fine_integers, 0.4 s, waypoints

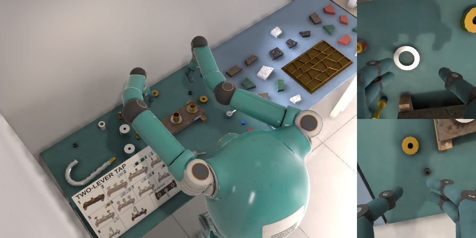R 601 -79 130, 0 0 -100, 0 100 0, 34, tips 0 -29 145, 12 23 146, -12 23 146. L 603 219 70, 0 0 -100, 0 -100 0, 66, tips 0 42 145, 12 -41 147, -12 -41 147. Base. Camera -359 510 1545, 47 -24 -85, -44 -90 1
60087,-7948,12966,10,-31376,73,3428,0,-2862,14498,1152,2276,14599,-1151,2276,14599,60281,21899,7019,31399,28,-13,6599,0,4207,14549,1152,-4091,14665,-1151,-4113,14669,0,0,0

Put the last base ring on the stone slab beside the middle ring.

60691,-5303,6556,0,-31479,160,2949,0,-2508,14502,1151,2375,14646,-1151,2375,14646,60287,24089,5795,31402,37,22,6636,0,4257,14547,1152,-4127,14667,-1152,-4149,14671,-8,-3,0
